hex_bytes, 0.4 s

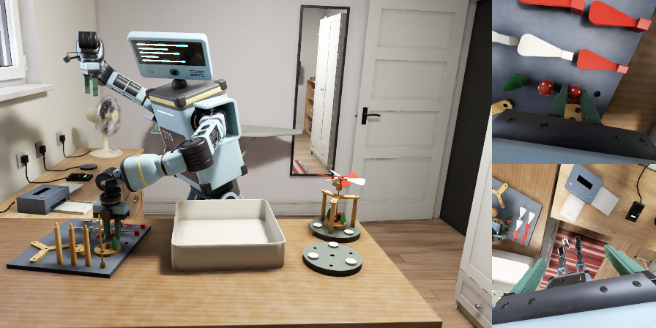R -646 176 1701, 0 100 0, -58 0 82, 110. L -444 629 1278, 1 100 0, 99 -1 -11, 24. Base. Camera 666, 1 27 96, 100 -3 0

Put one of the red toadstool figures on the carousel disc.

80080080080080080000072E8616AC80080073ECF8800800800
